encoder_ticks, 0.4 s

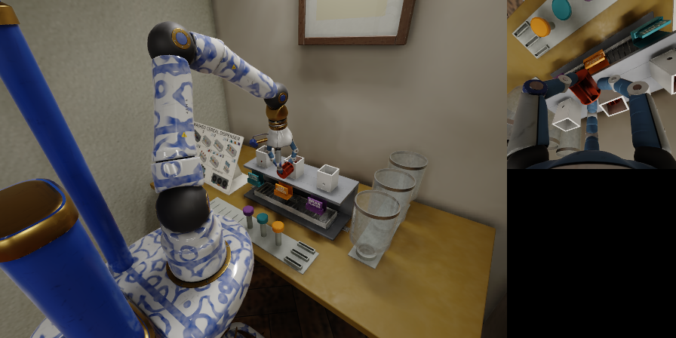R joints -48 27 -54 113 29 50 -47, 485 24 257, 8 0 -100, 90 43 7, 39, tips 0 -31 146, 16 9 142, -27 17 146. Torso joints 581. Base. Camera -167 -394 716, 65 55 -52, 60 -79 -8
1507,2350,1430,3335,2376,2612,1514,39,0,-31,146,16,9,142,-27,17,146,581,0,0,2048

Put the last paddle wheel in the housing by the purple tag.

1668,2383,1450,3196,2378,2698,1425,23,0,-21,143,15,9,142,-17,4,142,581,0,0,2048
